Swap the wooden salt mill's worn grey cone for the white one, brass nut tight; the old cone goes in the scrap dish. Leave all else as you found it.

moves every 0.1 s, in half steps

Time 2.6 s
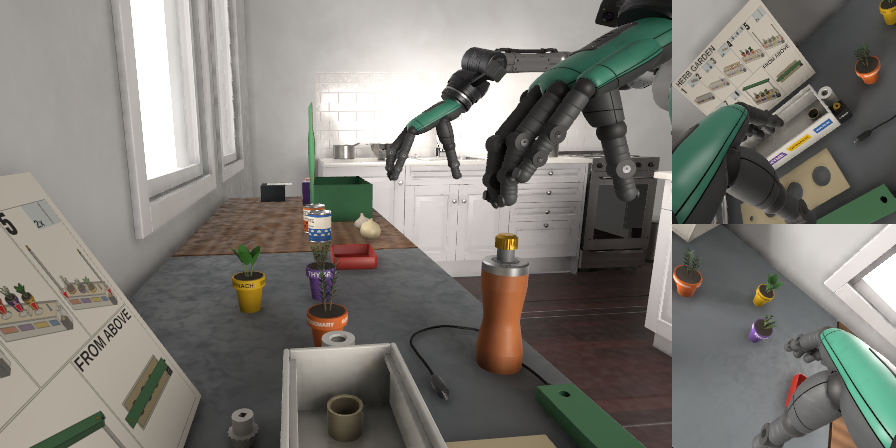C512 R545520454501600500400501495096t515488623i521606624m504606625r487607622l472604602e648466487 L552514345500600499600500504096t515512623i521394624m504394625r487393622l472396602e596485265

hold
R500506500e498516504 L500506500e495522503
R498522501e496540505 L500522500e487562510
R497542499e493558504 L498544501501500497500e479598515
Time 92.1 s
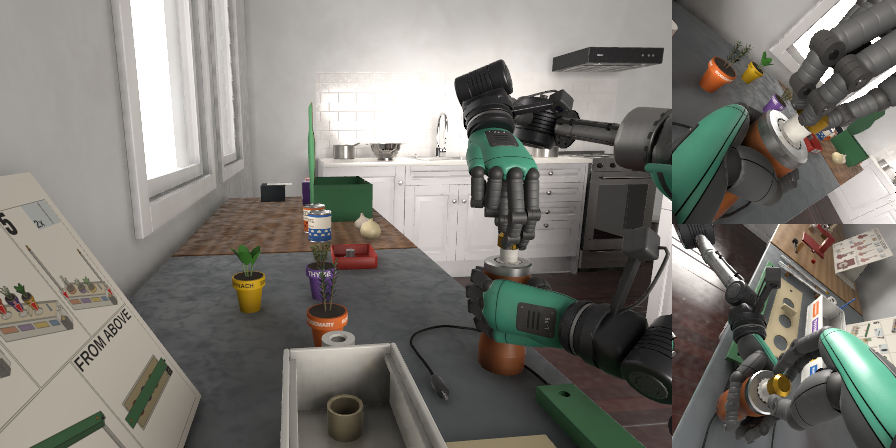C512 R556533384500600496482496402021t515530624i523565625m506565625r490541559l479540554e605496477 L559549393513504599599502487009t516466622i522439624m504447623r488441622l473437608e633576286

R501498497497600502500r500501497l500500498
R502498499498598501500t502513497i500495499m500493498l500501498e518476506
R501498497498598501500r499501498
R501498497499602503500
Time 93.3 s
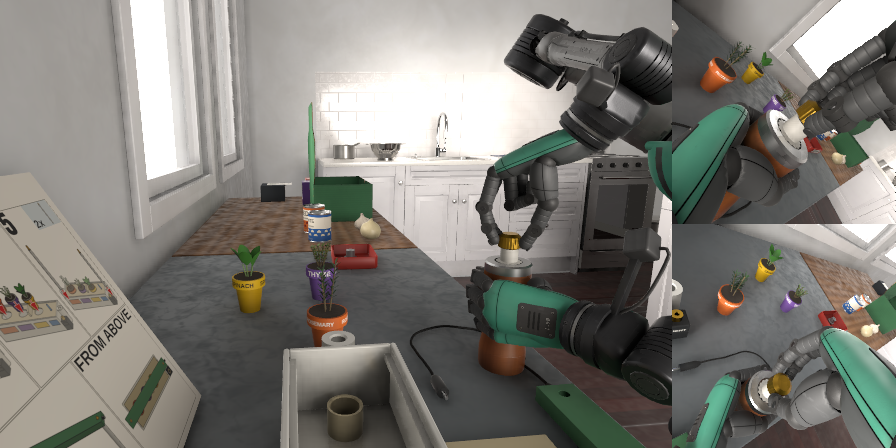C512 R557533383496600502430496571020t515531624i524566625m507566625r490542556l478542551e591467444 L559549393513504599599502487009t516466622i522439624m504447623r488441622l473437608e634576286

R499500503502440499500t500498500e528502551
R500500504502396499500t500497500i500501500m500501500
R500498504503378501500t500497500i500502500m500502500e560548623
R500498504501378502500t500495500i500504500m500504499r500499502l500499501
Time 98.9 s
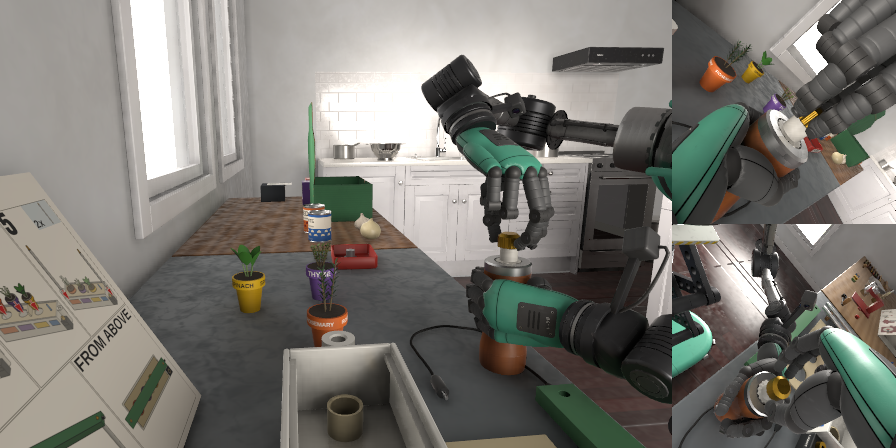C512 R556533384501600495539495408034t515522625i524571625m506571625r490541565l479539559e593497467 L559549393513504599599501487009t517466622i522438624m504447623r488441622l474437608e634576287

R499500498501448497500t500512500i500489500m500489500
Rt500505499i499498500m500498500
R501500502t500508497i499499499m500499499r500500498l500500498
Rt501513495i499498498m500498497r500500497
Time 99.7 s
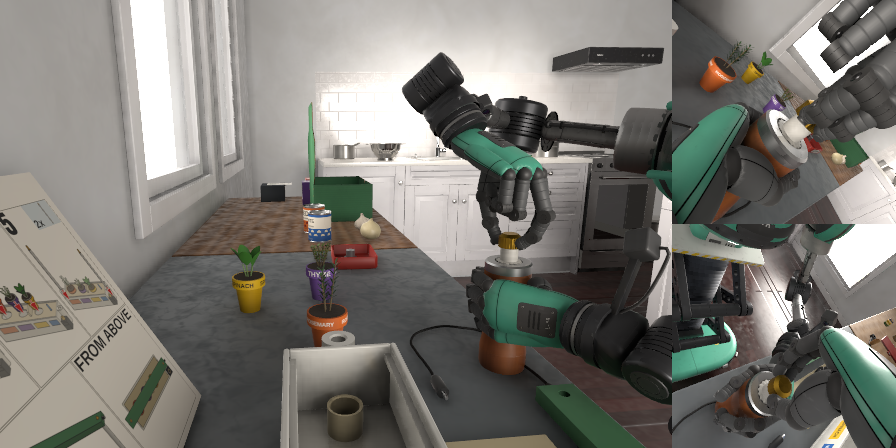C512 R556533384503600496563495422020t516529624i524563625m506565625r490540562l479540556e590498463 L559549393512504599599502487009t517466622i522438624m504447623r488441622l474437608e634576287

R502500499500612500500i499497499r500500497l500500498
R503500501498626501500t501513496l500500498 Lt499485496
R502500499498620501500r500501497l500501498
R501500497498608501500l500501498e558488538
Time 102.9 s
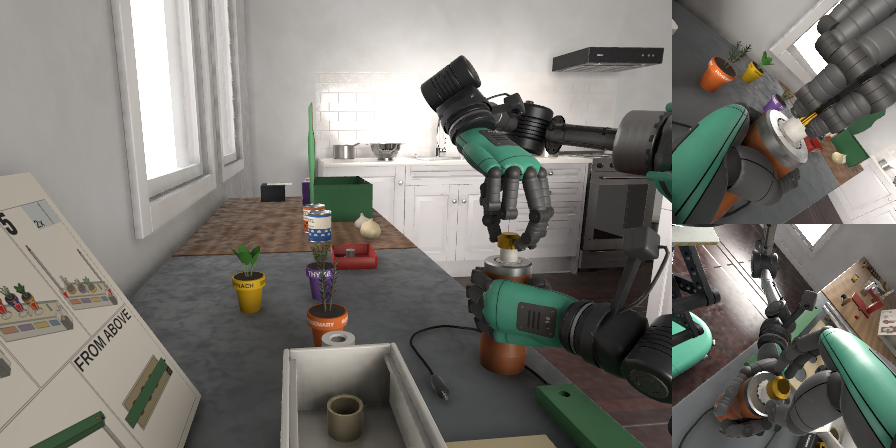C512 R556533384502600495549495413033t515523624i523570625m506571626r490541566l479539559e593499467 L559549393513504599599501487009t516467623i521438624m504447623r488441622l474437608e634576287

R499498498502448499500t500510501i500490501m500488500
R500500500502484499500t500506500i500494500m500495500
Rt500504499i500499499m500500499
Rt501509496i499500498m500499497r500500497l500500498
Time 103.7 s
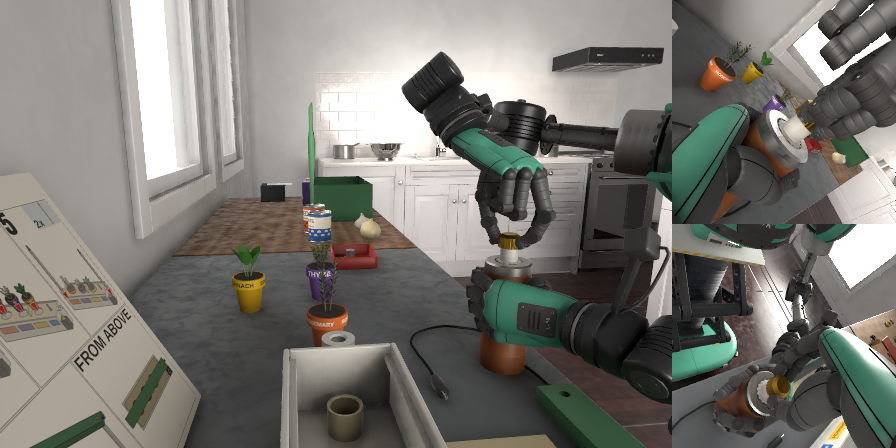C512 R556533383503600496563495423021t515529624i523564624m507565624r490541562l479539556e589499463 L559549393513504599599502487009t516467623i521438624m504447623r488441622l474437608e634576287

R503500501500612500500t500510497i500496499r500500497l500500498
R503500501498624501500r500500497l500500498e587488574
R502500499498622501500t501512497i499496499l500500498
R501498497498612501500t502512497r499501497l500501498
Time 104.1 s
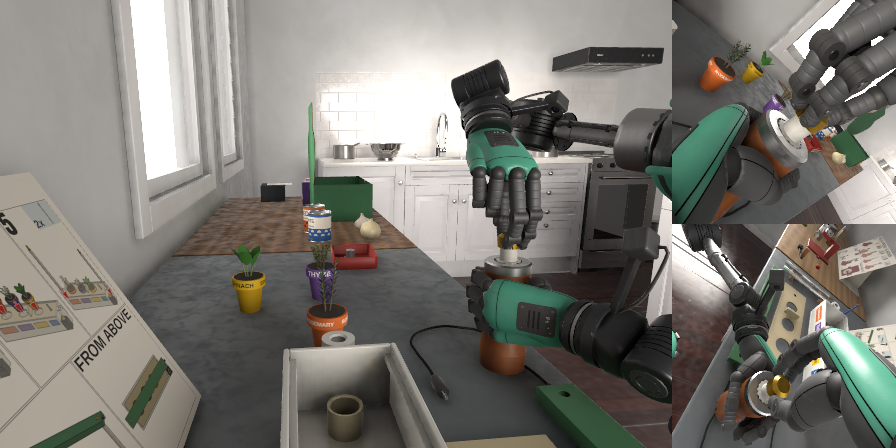C512 R556533384500600496486496401020t514529623i524563624m506564625r491541559l479540553e605497477 L559549393513504599599501487009t516467623i521438624m504447623r488441622l474437608e634575286

R501500497498604501500m500495498
R499498498498602501500t503512497i499495499m500494498l500501499
R499498498498602501500e499470494
R499498498499604503500r500501499l500501499
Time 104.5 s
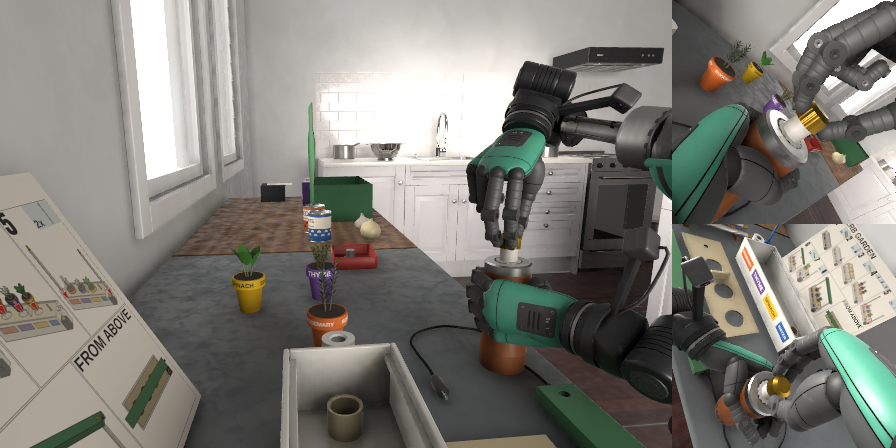C512 R557533383498600496430496429020t514529623i523564625m506564625r490541557l478541552e609494479 L559549393513504599599501487009t516467623i521438624m504447623r488441622l474437608e634575286

R501498497499610503500
R500498496499616503500e429442429
R498498497498622501500
R498498497500626500500e420436383
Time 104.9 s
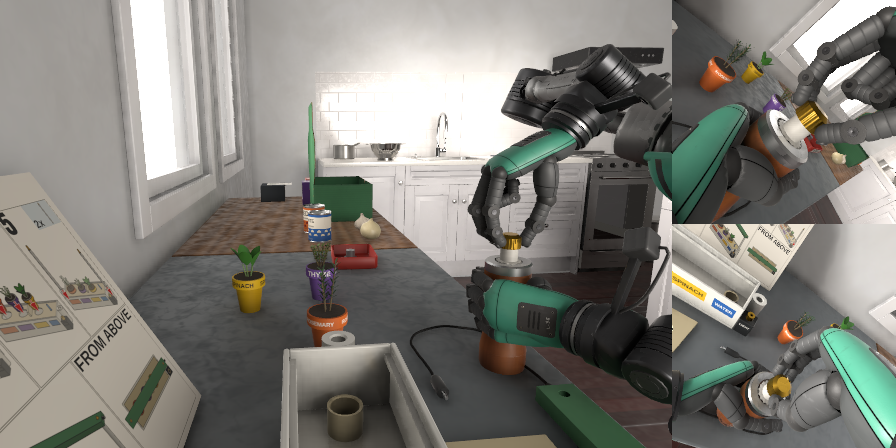C512 R557533383496600499401496510020t514530623i523564625m506564625r490542556l478542551e597483466 L559549393513504599599502487009t516467623i521438624m504447623r488441622l474437608e634576287

R500498496502626499500e441420367
R501498495504608500500t502507499i500496499m500496499e474408380
R501498497504564500500t500501500i500499500m500499500e498432424
R500498500503504501500t500499500i500501500m500501500e519458481
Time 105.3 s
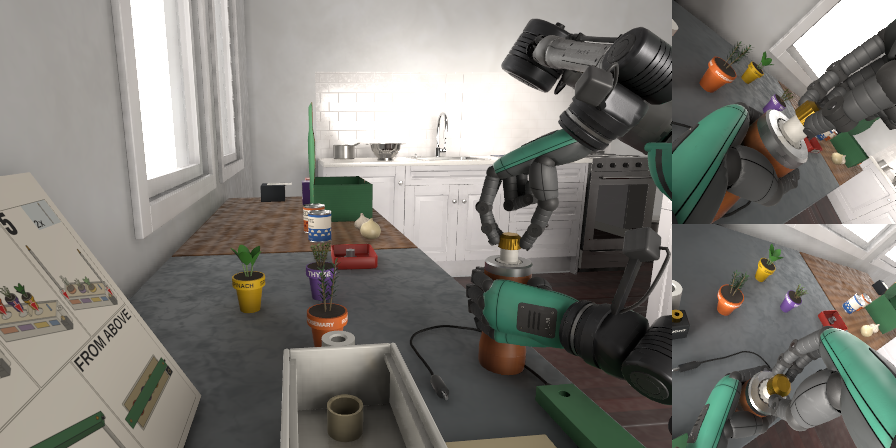C512 R557533383496600502430496571020t514530624i524565625m506565625r490542556l478542551e590468445 L559549393513504599599502487009t516467623i521438624m504447623r488441622l474437608e634576287

R500500504502440499500t500498500e534492549
R500500504502396499500t500497500i499502500m500501500
R500500504502378499500t500497500i500502500m500502500
R499498503503376501500t500497500i500503500m500503500
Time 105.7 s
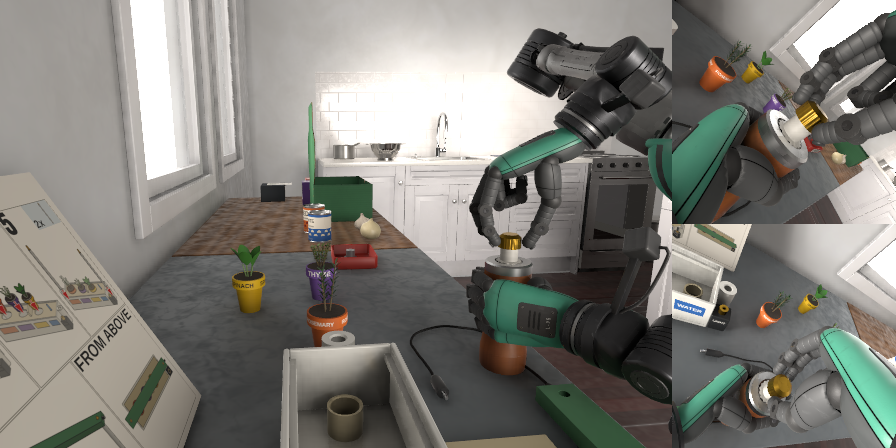C512 R557533383497600500402496521026t514527624i523567625m505567625r490542556l478542551e598472461 L559549393513504599599501487009t516467623i521438624m504447623r488441622l474437608e634576287

R498498504501382502500
R498500504501388502500m500502500r500499502l500499501e562574579
R498502504500396500500t501498500i500501500r500499504l500498504
R497500502500402500500i500501500m501501500l501497504
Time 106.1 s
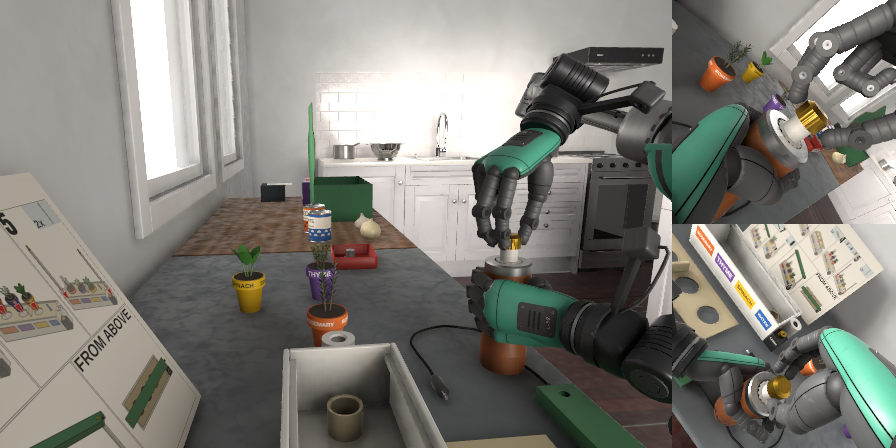C512 R557533383496600497417495444030t514525624i524569625m505570625r490541558l478541552e610487478 L559549393513504599599501487009t516467623i521438624m504447623r488441622l474437608e634576287

R497500502501406497500i500501500r500499506l501499505
R497500502501406497500i500501500
R497500499499402498500t500499501r500500504l500500503e465538488 Le499498498
R497500499499394498500r500500502
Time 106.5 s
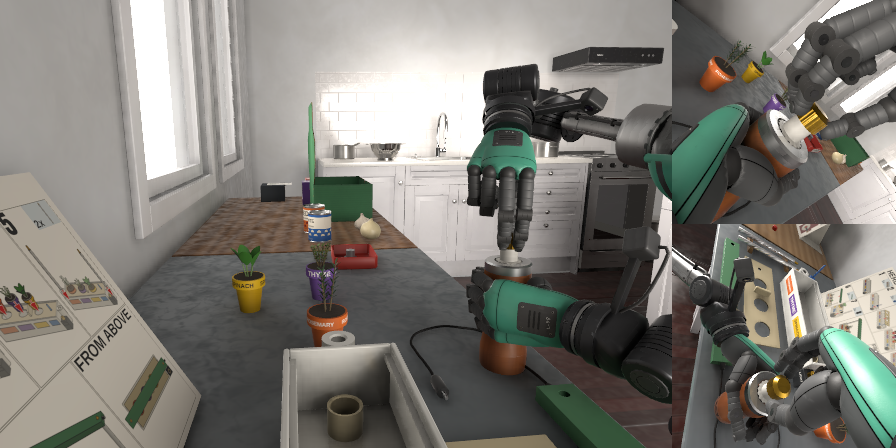C512 R557533384499600496470495405033t515523624i524571625m506571625r490540564l479539557e608494478 L559549393513504599599501487009t516467623i521438624m504447623r488441622l474437608e634576287

R497502502499382498500r500500502l500500502 Lt499484495l498502500
R498500501500374500500
R497500499500374500500t500502500i500499500m500499500
R499500498502408499500t500508500i500494500m500493500
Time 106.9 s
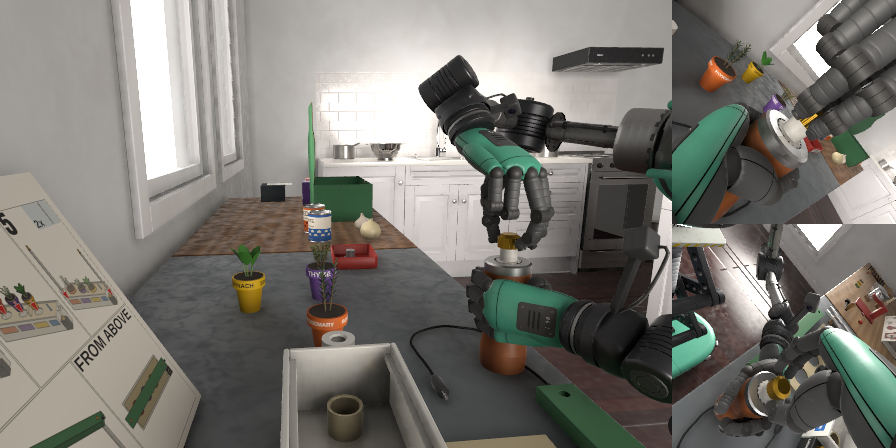C512 R556533384502600495552495415033t515523625i524571625m506571625r490540566l478539559e592498466 L559549393513504599599501487009t516466622i521438624m504447623r488441622l473437608e634576287

R499502498502456499500t500509500i500489500m500489500
Rt501505499i500498500m500498499
R501500502t501508497i500499499m500499498r500500498l501500498
Rt501514495i499499498m499497497r500500497
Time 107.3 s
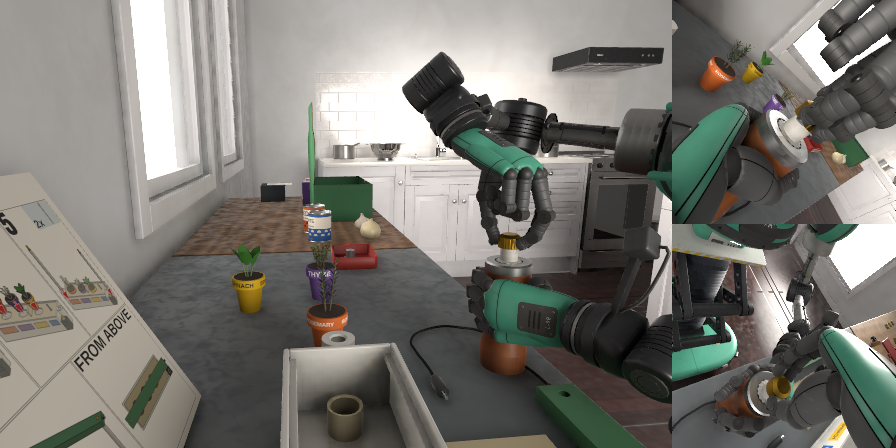C512 R556533384503600496568495426022t515528624i524565625m507565625r490540565l478539559e589499462 L559549393513504599599502487009t516466622i521438624m504447623r488441622l473437608e634576287

Rt501513496i499497498l501500497
R500498500500502500500t501513497i499495499m500494498r500500497
R502498499500536500500t501512497r500500497l501500498e523494526 Lt499485496l500503500
R502500499500584500500l500500498
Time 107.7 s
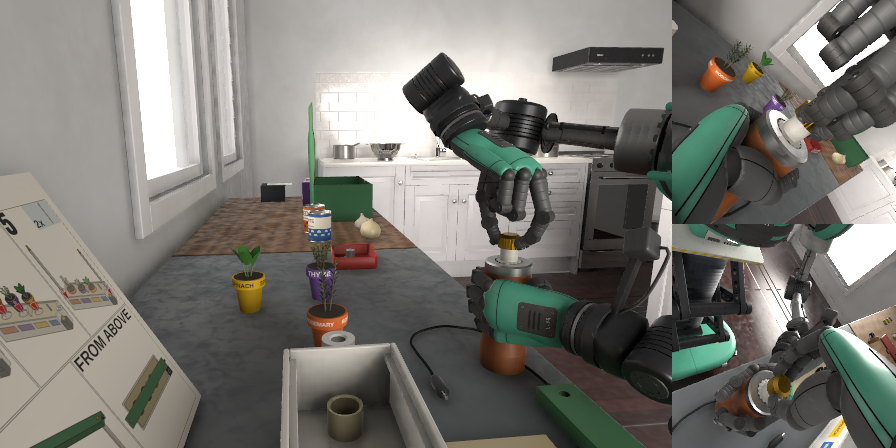C512 R556533384503600496566495425020t515530624i523564624m506565624r490540562l479539556e590498464 L559549393512504599599502487009t516466622i521438624m504447623r488441622l473437608e634576287

R503500501500616500500t501511497i500497499m500496499r500500497l500500498e583490579
R503500501498626501500t501512497m500495499l500500498
R502500499498620501500i500496499r500501497l500501498
R501500497498610501500t501513497i499495499m499494498l500501498
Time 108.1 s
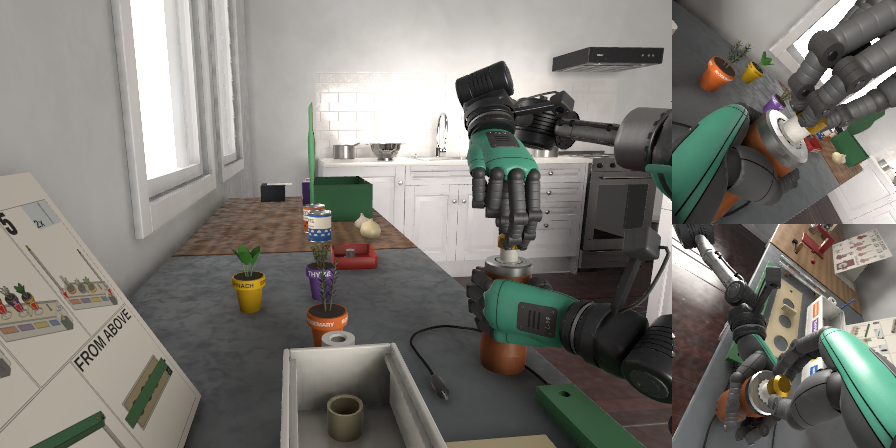C512 R557533384500600496482496402020t515530624i524564624m507565625r490540559l479540553e606496477 L559549393513504599599502487009t516467622i521438624m504447623r488441622l473437609e634576286

R499500498498604501500m499493498
R499500498497600502500r500501499l500501499e518474503
R499500498498598501500
R499500498498602501500
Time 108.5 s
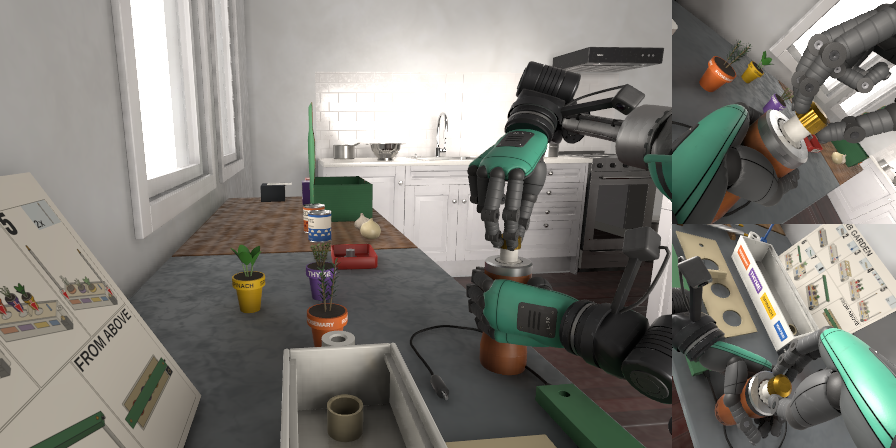C512 R557533383497600496422495437020t514530624i523564625m506565625r490541557l478541552e610492479 L559549393513504599599501487009t516467622i521438624m504447623r488441622l473437609e634576287

R496498498499610503500r499501499l500501499
R498498497501616502500
R498498497500622500500e418432395
R498500497500626500500e423432381
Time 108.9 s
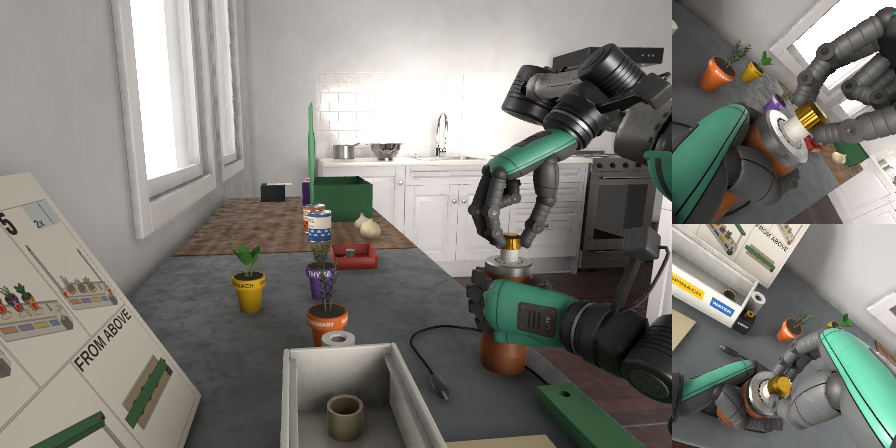C512 R557533383497600499401497512019t514530624i523564625m506565625r490542556l478542551e597482465 L559549393513504599599502487009t516467622i521438624m504447623r488441622l473437609e634576287

R500500496502626499500e448414368
R501500497503604501500t501507498i500497499m500496498e479414384
R500498500504558502500t500501500i500499500m500499500
R499498503503498501500t500499500i500501500m500501500
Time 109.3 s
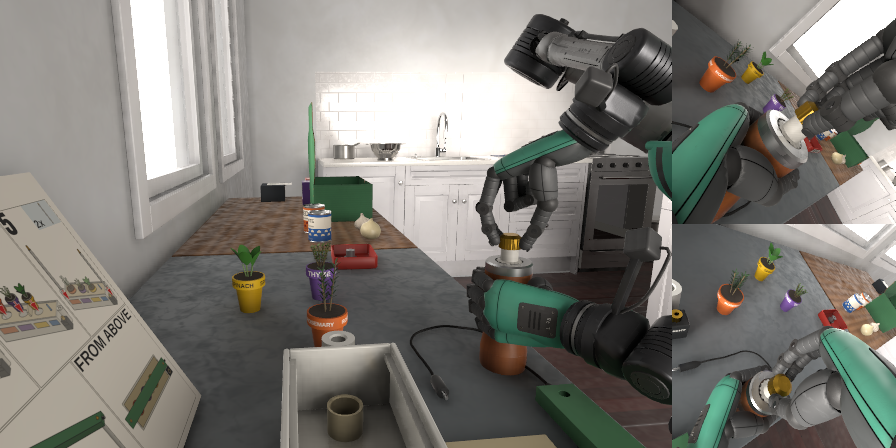C512 R557533383496600502431496573020t514530624i524565625m506566625r490542556l478542551e591467444 L559549393513504599599502487009t516467622i521439624m504447623r488441622l473437609e634576287

R498500504502434499500t500498500m500501500e528510558
R498500504502392499500t500498500i500502500m500502500
R500498504503376501500t500497500i500503500m500502500e563552623
R500498504503376501500t500494500i500504500m500504500r500498502l500499501
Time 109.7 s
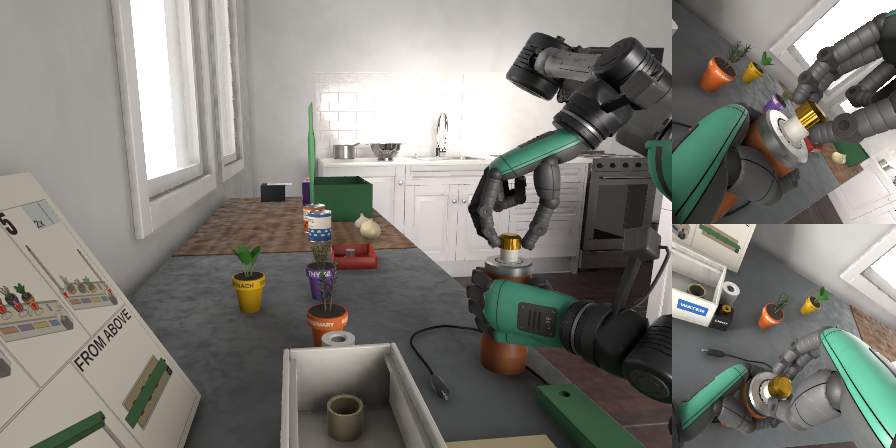C512 R557533383496600500402496518026t514527624i524567625m506568626r490542556l478542551e598473461 L559549393513504599599501487009t516467622i521439624m504447623r488441622l473437609e634576287

R499500503503382501500m500503500r500498506l501498505
R499502503500390500500t501497500i500502500l500499503e560572576
R498500504500396500500l501498505
R497500502500402500500r500500502l501499504
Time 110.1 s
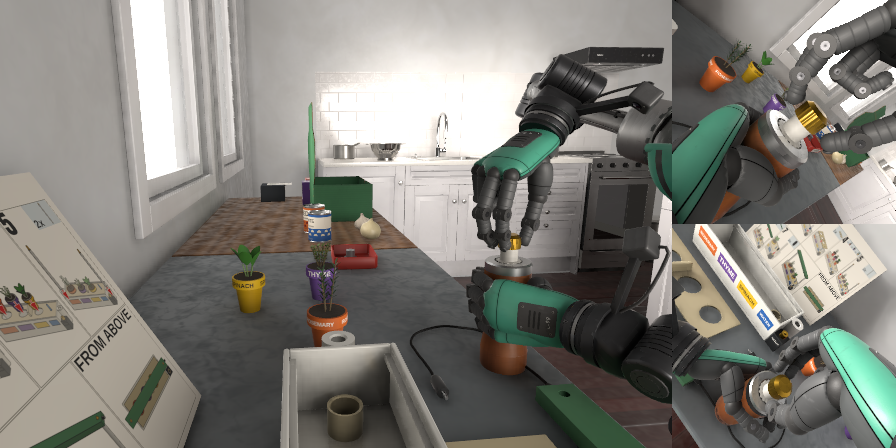C512 R557533383497600498418496443033t515523624i524570625m506571626r490540562l478540555e610487478 L559549393513504599599501487009t516467622i521439624m504447623r488441622l473437609e634576287

R497500502500404500500r500500502
R497500502499404498500r500500502
R496498500499402498500r500500502l500500502e464542487 Le499498498
R496500500499394498500r500500502
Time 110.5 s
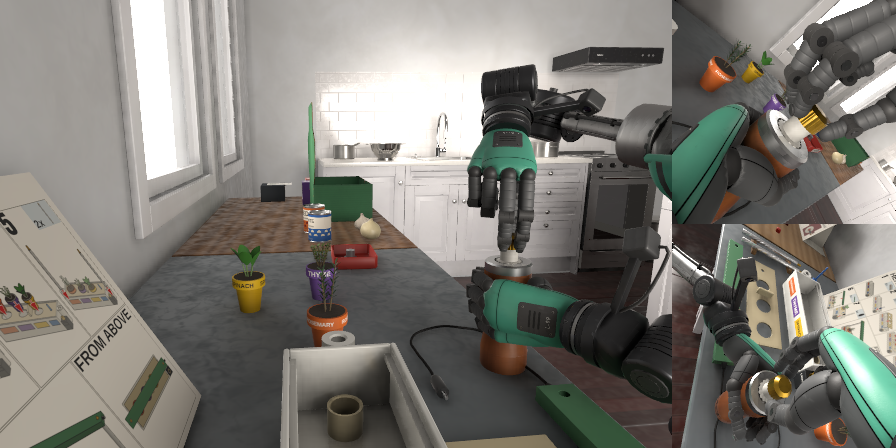C512 R557533384499600496464496407033t515523624i524571625m506571626r490540564l479539558e608494478 L559549393513504599599501487009t516467622i521439624m504447623r488441622l473437609e634576287

R497502502499382498500
R497500499500374500500
R499498498500376500500t500502500i500499500m501498500
R499500498500412500500t500507500i500493500m501492500
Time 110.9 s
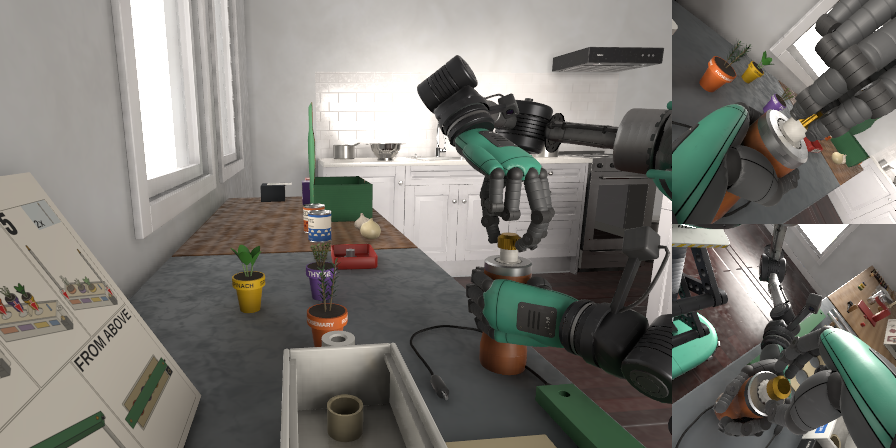C512 R556533384502600495554495416033t515523624i524570625m506571626r490540566l478539560e592499466 L559549393513504599599501487009t516467622i521439624m504447623r488441622l473437609e634576287

Rt500509500i500491500m500491500
R499500503502492499500t500505499i500498500m500498499l500500499
Rt501508498i499499499m500499498r500500498l501500497
Rt501513496i499498498m500496497r500500497
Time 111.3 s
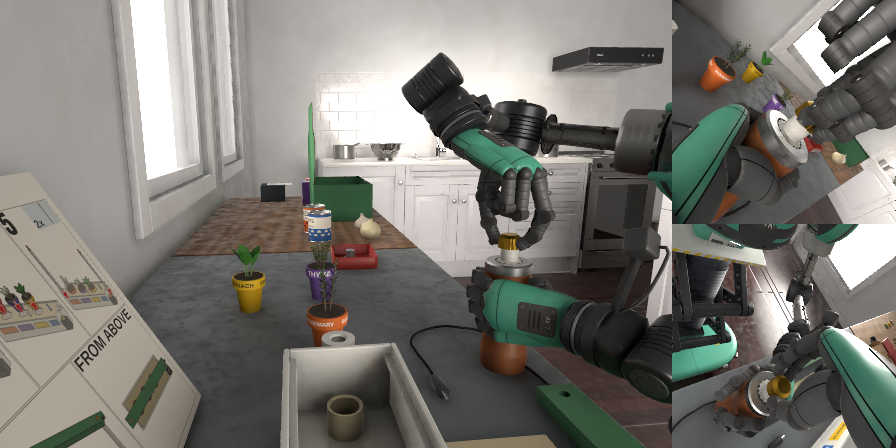C512 R556533384504600495567494426022t515528624i524565625m506566625r490540565l478539559e589499462 L559549393513504599599502487009t516467622i521439624m504447623r488441622l473437609e634576287

Rt501511497
R499498498500502500500t501514496i500494499m499493498r500500497l501500497
R502498499500532500500t502521493i499491498m499489496r500500497
R502498499500570500500t502523492i499490497m499489496e548496553
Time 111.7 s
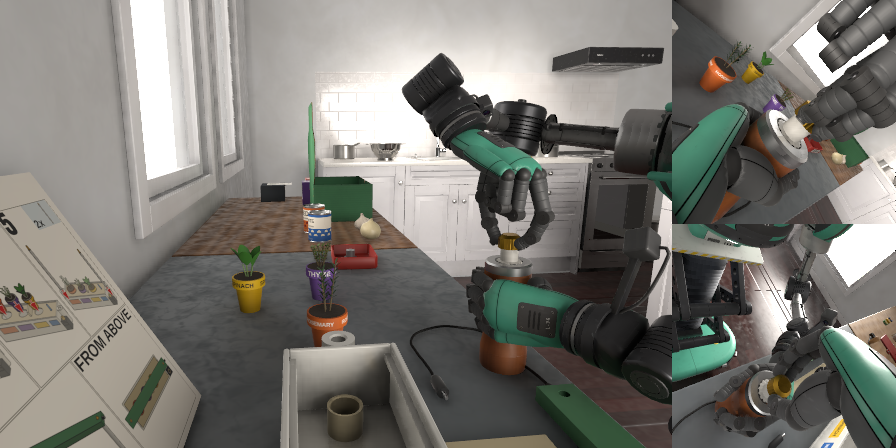C512 R556533384503600496561495421019t515530624i524563624m506564624r490540561l479539555e590499464 L559549393513504599599502487009t516467622i521439624m504447623r488441622l473437609e634576287

R503500501500594500500t502524492m500489496r500501497l500500498
R502500499498602501500i499491497l500500498
R502500499498602501500t503524492r500501497l500501498e566492551
R501500497498600501500l500501498
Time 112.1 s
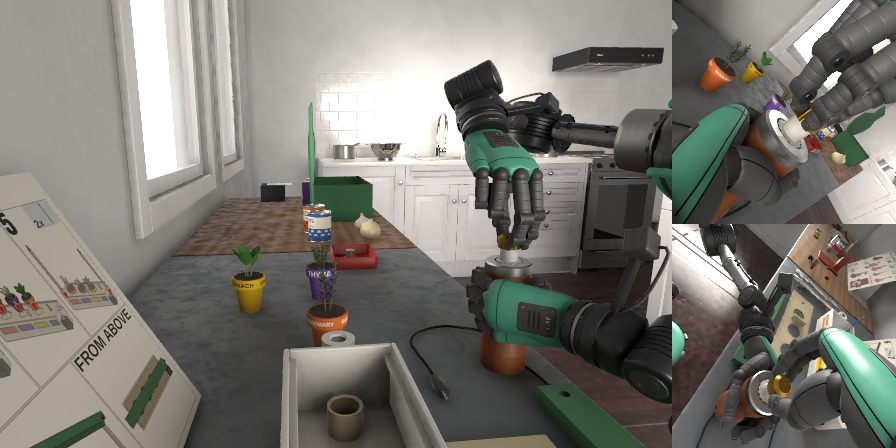C512 R557533384500600495497495400018t514530624i524562624m506564625r490541558l479540553e603498476 L559549393513504599599502487009t516467622i521439624m504447623r488441622l473437609e634576286

R499498498498588501500
R499498498497572499500r500501499l500501499
R499500498497562499500e516486507
R499498498498560501500
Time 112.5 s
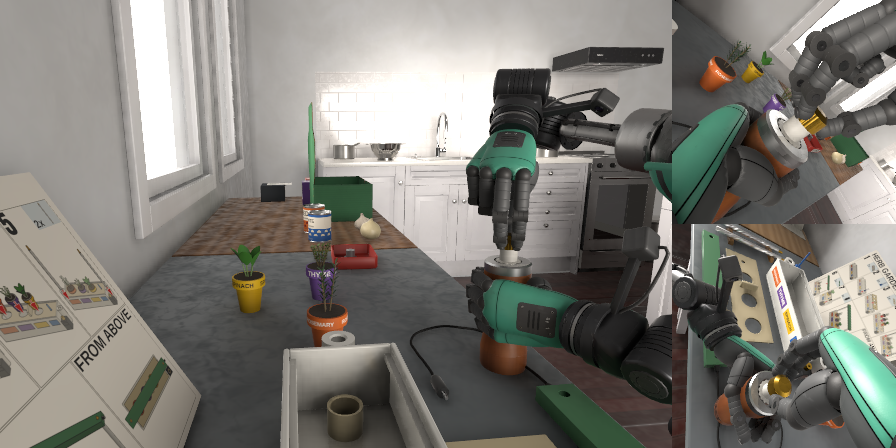C512 R557533383498600495446495416018t513530624i524563624m506565625r490542557l478541551e610496480 L559549393513504599599501487009t516467622i521439624m504447623r488441622l473437608e633576287

R499498498500560500500t505523491i498491497m499488495r500501499l500501499
R499498498500558500500
R497498499498558501500
R497498499498558501500e479476480
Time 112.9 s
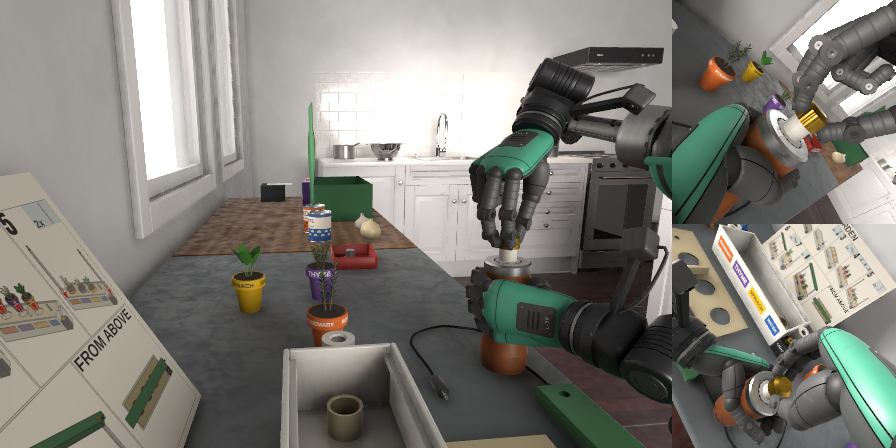C512 R557533383496600497417495444019t513530624i524563624m506565625r490542556l478542550e608493478 L559549393513504599599501487009t516467622i521438624m504447623r488441622l473437608e633575286

R500498500498548501500
R500498500500534500500t507523492m500487495r499501500
R498498501499524498500
R500500500500496500500 L500500500500500500500
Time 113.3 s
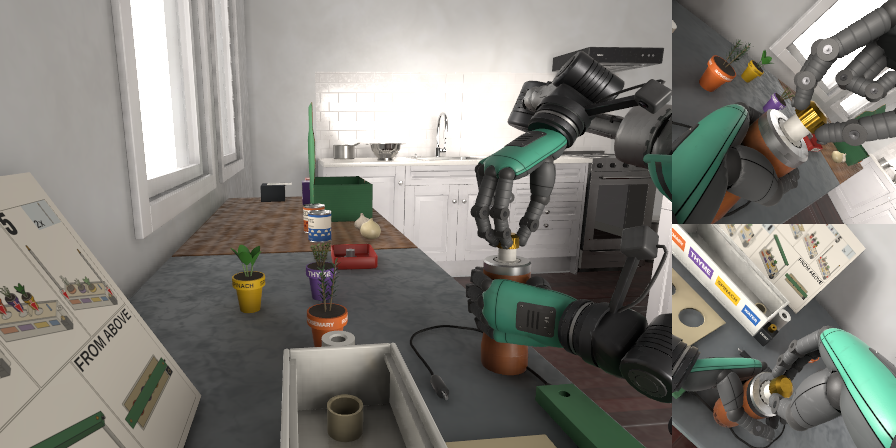C512 R557533383495600498405495468018t514531623i524561624m507566625r490543556l478542550e605489475 L559549393513505599599501487009t516466622i521438624m504447623r488441622l473438608e633576287

Rm499485494
hold
hold
hold
